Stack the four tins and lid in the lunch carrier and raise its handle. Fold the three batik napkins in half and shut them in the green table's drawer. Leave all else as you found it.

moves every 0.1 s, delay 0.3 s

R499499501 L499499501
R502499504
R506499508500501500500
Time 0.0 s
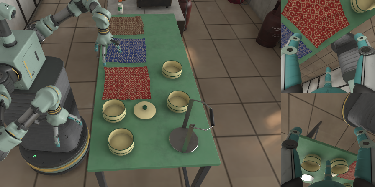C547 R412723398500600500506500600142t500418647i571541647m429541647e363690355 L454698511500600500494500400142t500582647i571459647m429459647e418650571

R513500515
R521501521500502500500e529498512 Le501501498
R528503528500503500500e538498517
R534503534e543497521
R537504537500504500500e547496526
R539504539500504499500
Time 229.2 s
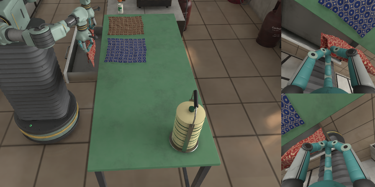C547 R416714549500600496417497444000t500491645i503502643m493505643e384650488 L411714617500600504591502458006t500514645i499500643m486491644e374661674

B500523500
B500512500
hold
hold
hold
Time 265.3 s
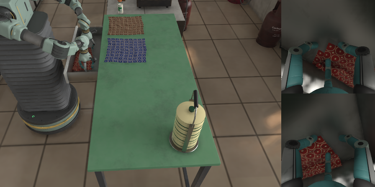C547 R400784576499600493417495444066t500459646i535520647m465520647e384697518 L390784648496600505595505470061t500539646i533481646m467481646e355706701

R499503500 L499503499
R499503500 L499504500
R499502499 L499504500
hold
R499501499
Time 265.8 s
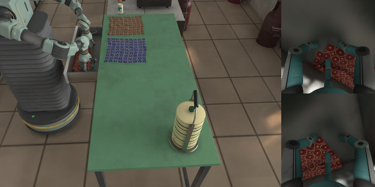C547 R400786576499600493417495444066t500459646i535520647m465520646e383698518 L390786648496600505595505470061t500538646i533481646m467481646e354707700

hold
R499502499t500501500 L498502500t500501501m500501501
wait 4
Rt500503501i497498500m502498501 Lt500497500i498502500m502503500
R499502500t500511500i489494500m510494500 Lt500489500i490506500m510506500
Rt500512500 L498502499t500488500m510506500
R498502501t500513500i489494500m510494500 L498502498t500488500i490506500m510506500
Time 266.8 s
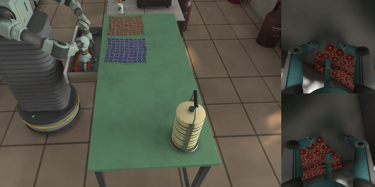C547 R400786576499600494417496444065t500459647i535520647m465521646e383698518 L390786648497600504595505471060t500538646i533481646m467481647e354707700

Rt500512500i491494500m510494500 L498502498t500499500i498501500m502501500
R498502501t500505500i495497500m509495500 L499502498501500500500t500496499i494503498m507503498
Rt500505500i496497500m505498500 L499502498t500494498i491505497m509505497
R499502501t500501500i498499499m501501500
R498502501500500500500t500505499i494497498m503499499 L498501497
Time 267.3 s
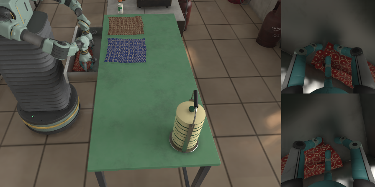C547 R400786577499600494417496444034t500476647i521512647m477513647e383698519 L390786647496600505595505471036t500526646i523487646m477487646e355707700

R498502501t500507497i490495496m507496497 L498501497t500497500i497502499m504502499
R498502501 L498501496t500497500
R498502501m505497498 L498502497i498501500m503501500
R499501502t500501500i499499500m501499500 L498502497t500498500i498501500m502501500
R498501502t500499501i502501501m498501501 Li498501500m502501500
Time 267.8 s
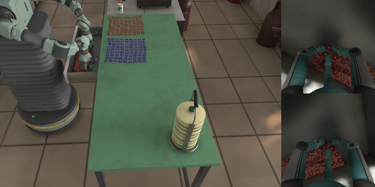C547 R400786578499600494417496444018t500483645i513508645m484509644e383698519 L391787646497600505595505471018t500518644i514492644m486492643e355707699

R499501502t500498502i503502502m497502502 L497502498t500499501
Rt500497502m496502502 Lt500501501
R499502501i503501501 Lt500502502i501499501m498499501
Rt500496502i502501501m496502502 L497503500t500503502i502499502m497499502
Ri502501501 Li503498502m497498502
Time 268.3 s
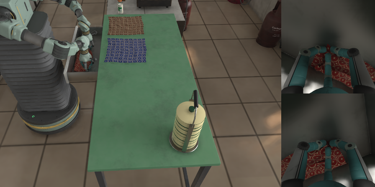C547 R400787578499600494417496444013t500486644i512507645m487508643e383699520 L391787645497600505595504471011t500514643i512493643m489493643e355708698

Lt500504502
Rm496502503 Li502499501m497498502
Li502499501
Rm495502503 Lm496498502
Lt500504503
Rt500496502
Rt500499501i498499499m498500501 Lt500502502i499501500m500500501
R498502500t500502500i494496497m502498499 L497503499t500499500i494503497m504503499
Ri493496497m503497499 Lt500498500m505503498
R498502501 L497502498i495503498
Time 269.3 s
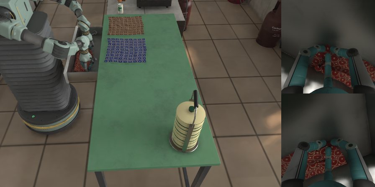C547 R400787579499600494417496444015t500486644i514508646m487509644e383699520 L391787645497600505596504471015t500514644i514492646m487492644e355708699

Rt500501500 Lt500499500
Rt500501500i498499499m502499500 L497502498
R497502501 Lt500499500i498501499
Lm502501500
Ri498499499 L497502498t500500501
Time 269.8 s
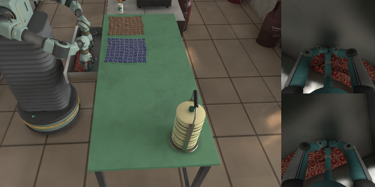C547 R400787579499600494417496444006t500489643i508505643m490505643e384699521 L391787645497600505595504471005t500511643i509495643m491495643e355708698

R498502500t500500501
L498503499t500500501
R498503500 Lt500500501
Ri498499499m501499500 L498502500i498502500
Rt500500501 Lt500500501m502502499
R497502499
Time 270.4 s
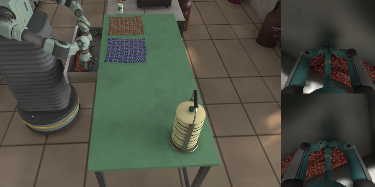C547 R400787579499600494417496444004t500491643i508505643m491505643e384699521 L391787644497600505595504471003t500510643i508494643m492494643e356708698

Lt500499500
R497502499i497498500
hold
Rt500501500
Rm502499499
hold
Ri497498498m502499500
Rt500502500i496498498m503498499 Lt500498500i497503498m504503498
Rt500505498i492496495m507496497 Lt500495498i493505496m507505496
Lm508505496
Rt500505498i492495495m508496496 L497502500i493505496
R497501499 L497501500t500495498
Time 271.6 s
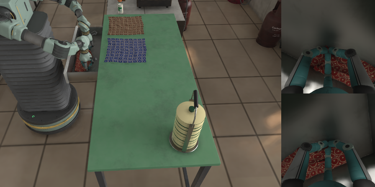C547 R400787579499600494417496444001t500491644i506504644m492505643e384699521 L391787644497600505595504471002t500509643i507495643m492495643e356708698

R497499499 L497499500
R497497499 L497497500
R497495499t500506497 L496495500
R497492499 L496493499
R497490500i493496496m508495496 L497490499t500494498
R497489500 L497489499m508505495
R497488500 L497488500i492505495
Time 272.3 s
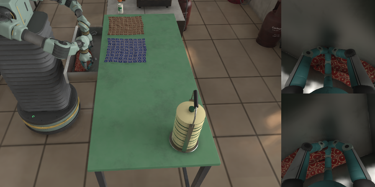C547 R399786579499600494417496444000t500492644i505503643m492505643e384698521 L390786644496600505595505470001t500509644i507495643m493496644e356707698

R497488499 L497488500t500494497m509505495
R497489499 L497489500
R497490499 L498490499
R497491499 L497491499
R498492500 L498492499
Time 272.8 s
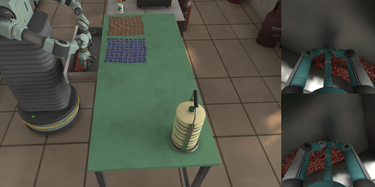C547 R398782579499600494417496444000t500492644i505503643m492505644e384696520 L389782645496600505595505471001t500509644i507495643m493495644e356705700

R498493500 L498493499
L498495499
hold
R499498499 L499497500
L499498500
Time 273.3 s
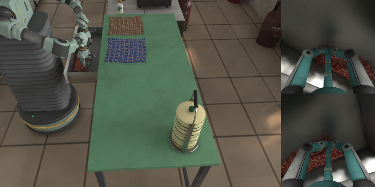C547 R398779579499600494417496444000t500492644i504503643m492505644e385694519 L388780644496600505595505471001t500509644i507495643m493495644e356704700

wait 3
R499496500 L500496500
R499494500 L500494500500501500500
R498489499 L501489500500502500500
R498486499 L501486500500503499500
R498482499 L502482500500504499500
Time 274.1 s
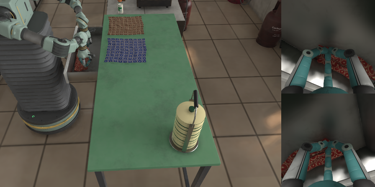C547 R398779579499600494417496444000t500492644i504503643m492505644e385694519 L388779644496600505595505470001t500509644i507495643m493495644e356703700

R498479500501500499500 L502479500500504499500
R498476499 L503476500500505499500
R498475499 L503475500499505499500
R499475499 L504475500499505499500
R499475499501500500500 L504475500499505500500
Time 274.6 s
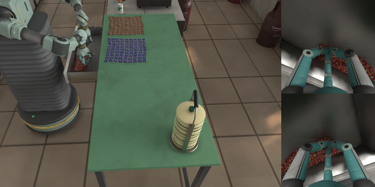C547 R397772579500600494417496444000t500492644i504502643m492505644e386689517 L390772645498600505594504465001t500509644i507495643m493495644e358699702

R499475499 L504476500500505500500
R500475499 L504475500500505500500
R501475500 L504476500500504499500
R502475500 L504475500500503499500
R503475500 L505476500
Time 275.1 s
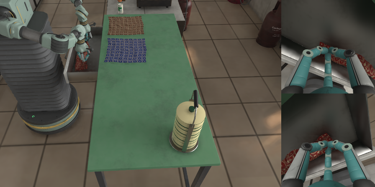C547 R397762579500600495417497444000t500492644i504502643m492505644e386683515 L392763645499600504591503459001t500509644i507495643m493495644e359693703

R503476499 L505475500
R504476499 L506476500
R504476499 L506476500
R505476500 L506476500
R505476500 L506476500
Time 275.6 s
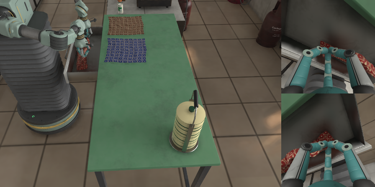C547 R398754579500600495417497444000t500492644i504502643m492505644e387677514 L394754645500600504590502456001t500509644i507495643m493495644e361686704

R506476500 L506475500
R506476500 L506475500
R507476500 L506475500
R507476500 L506476500
R507476500 L507476500
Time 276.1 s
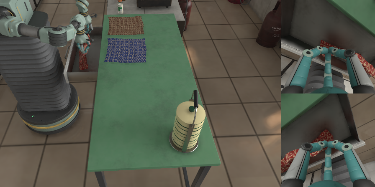C547 R401745579500600495417497444000t500492644i504502643m492505644e388670514 L396745645500600504590502457001t500509644i507495643m493495644e362680703

R506476500 L507476499
R506476500 L507476500
R506476500 L506476500
R506477500 L506476500
R506477500 L506476500
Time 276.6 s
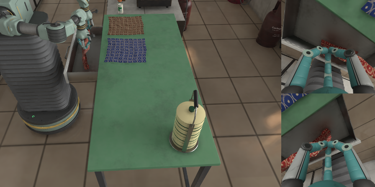C547 R404734579500600495417497444000t500492644i504502643m492505644e388664515 L400735645500600504590502457001t500509644i507495643m493495644e364674703

R506477500 L506476500
R506476500 L506476499
R506476500 L506476499
R506476500 L506476500
R506476500 L506476500
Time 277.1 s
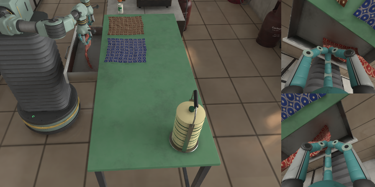C547 R407727579500600495417497444000t500492644i504502643m492505644e388658515 L402727645500600504590502457001t500509644i507495643m493495644e365668702

R506477500 L506476500
R505479501 L506478500
R504482500 L505481500
R503485500 L503485500
R502489500 L502489500
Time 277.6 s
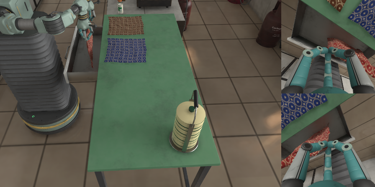C547 R410717580500600495417497444000t500492644i504502643m492505644e387652516 L406717646500600504590502457001t500509644i507495643m493495644e365662701

hold
R500496499
hold
hold
hold
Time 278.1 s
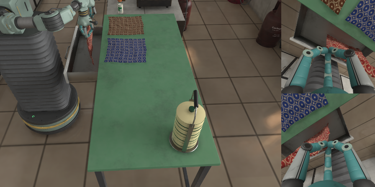C547 R411713580500600495417497444000t500492644i504502643m492505644e387649517 L407713646500600504590502456001t500509644i507495643m493495644e366659700

hold
hold
hold
hold
hold
